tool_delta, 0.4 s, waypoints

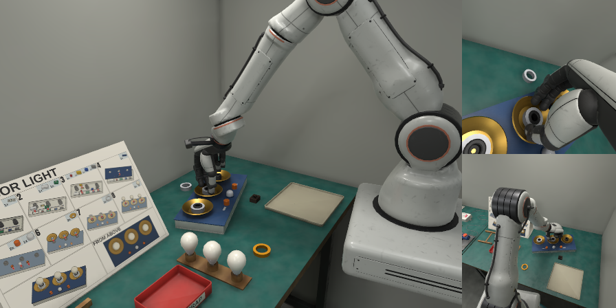R -85 528 1033, 1 100 1, -41 0 91, 39, tips 22 37 177, 33 96 178, 9 96 178, -14 57 93, -30 56 85. Base. Camera 594, 0 37 93, 100 1 0

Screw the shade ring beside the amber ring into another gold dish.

R499498504500501482497t500498500i500494500m500499500r500501500l500500500 B500500500
